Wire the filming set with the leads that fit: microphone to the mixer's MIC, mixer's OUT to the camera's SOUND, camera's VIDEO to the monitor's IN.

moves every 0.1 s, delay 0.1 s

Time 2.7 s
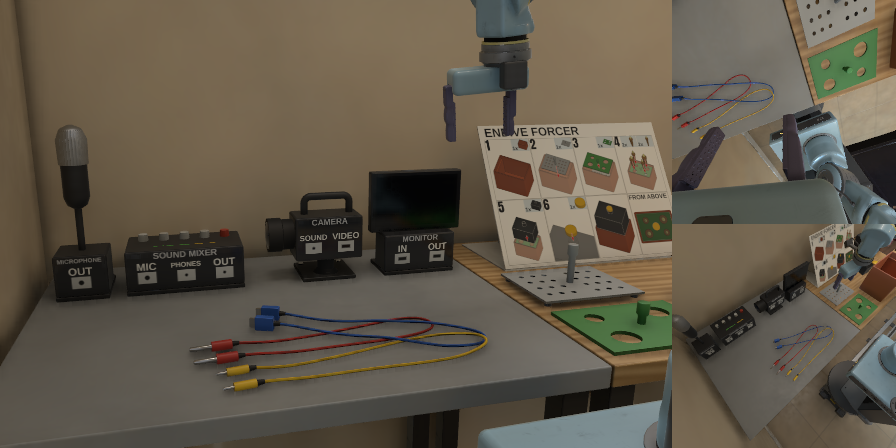C514 R559521468509599511599490508072e620456416

hold
B500500503
B500501513
B500501525
B500502537
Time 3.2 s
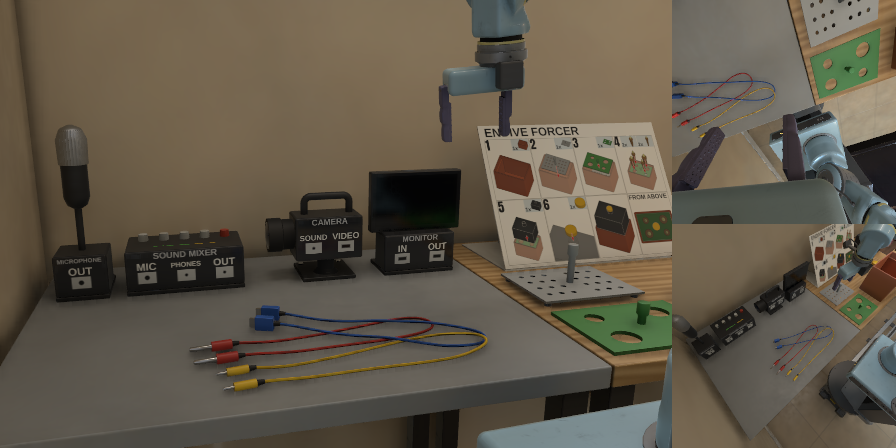C514 R556521467509599511599490511072e619456416

B500502548
B500503558
B501503565
B501502570
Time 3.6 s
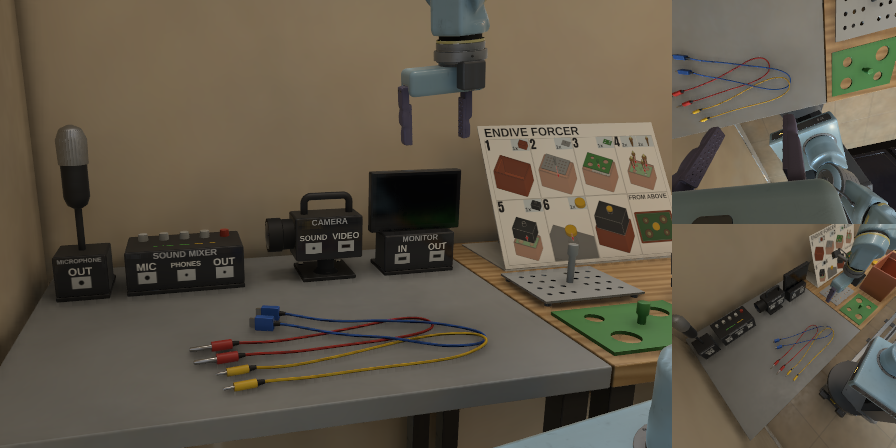C514 R539521459507599513596490526072e610456418

B500500574
B500500576
B499500575
B500500571
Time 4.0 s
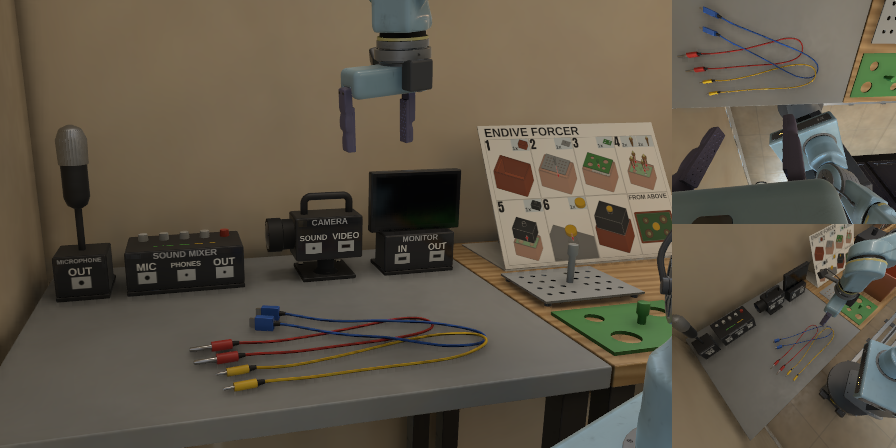C514 R518521443504599514588490547072e596456419

B501500566
B500500560
B499500551
B500500542
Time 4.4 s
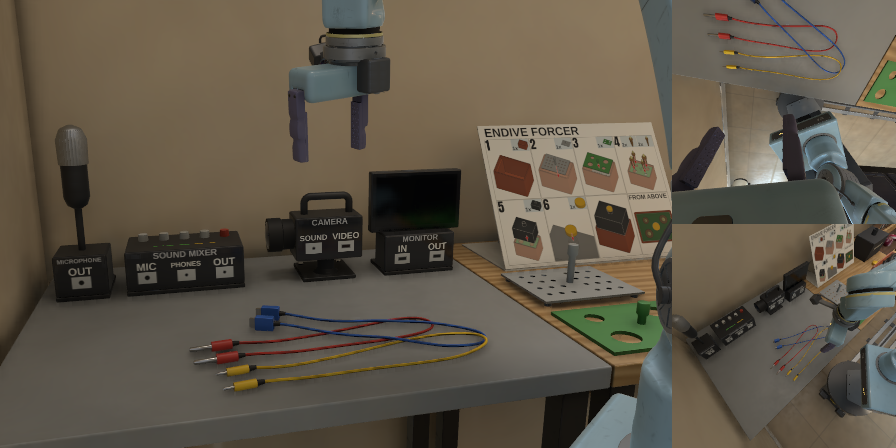C514 R503521425501599514577490563072e584456418

B501500529
B500500517
hold
hold
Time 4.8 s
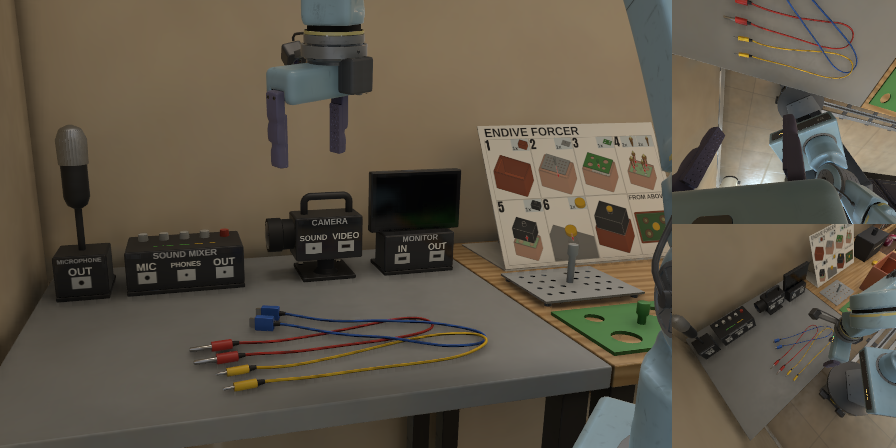C514 R498521418500599514571490569072e579456416

hold
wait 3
R500499500
R501498500
R502498499500501501500
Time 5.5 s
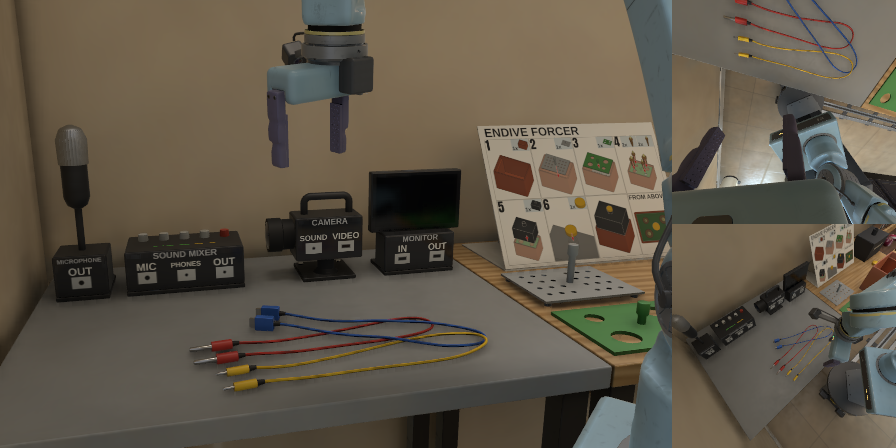C514 R498520418500599514572490569072e579456416

R502497499499502501500
R502495499499502501500e504497495
R502495498499502502500e505496492
R503494497499503502500e506496492
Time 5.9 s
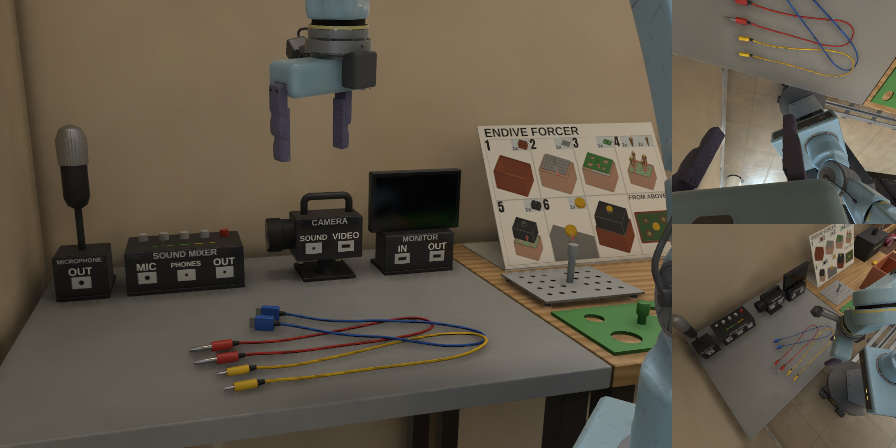C514 R499519418499599513573492568072e580455415

R503493498499503502500e507496492
R503492497499503502500e507495491
R503493496499503503500e507495490
R503492496499504503500e508495489
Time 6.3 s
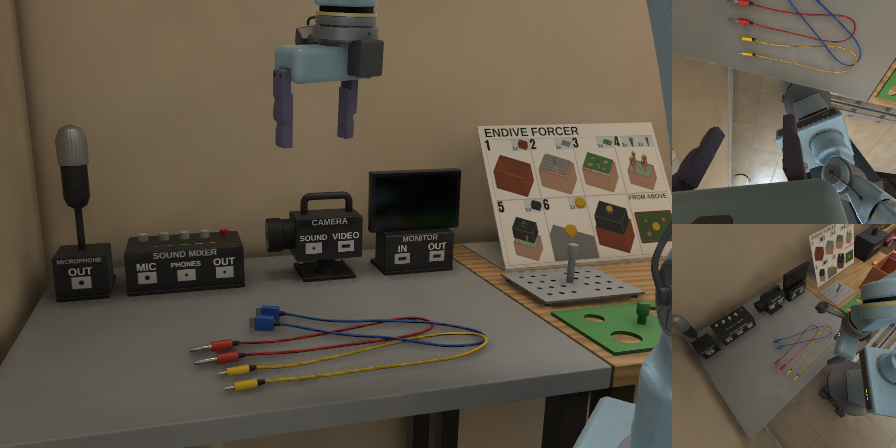C514 R500516416496599512576495564072e583453411

R503491495498505503500e508495488
R503492494498505503500e507494487
R503492494498504503500e507494485
R502491493498504503500e506494484
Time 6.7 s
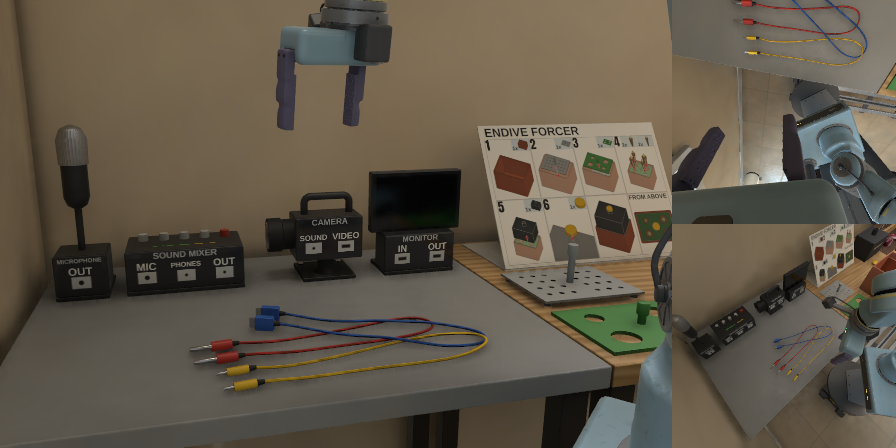C514 R502512414492599510581500559072e587451406

R502492493498505503500e505495483
R501493493499506503500e504495482
R500493492499506503500e503494481
R499494492498506503500e501494481
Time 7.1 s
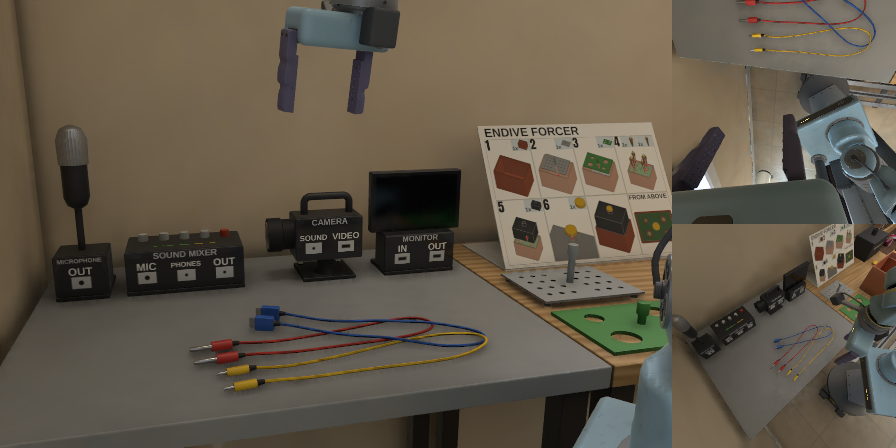C514 R502509411488599508585506553072e589448398

R498495492498506503500e500495480
R497496491498507503500e498496480
R496498491497507503500e496496480
R495499492497507502500e494496479
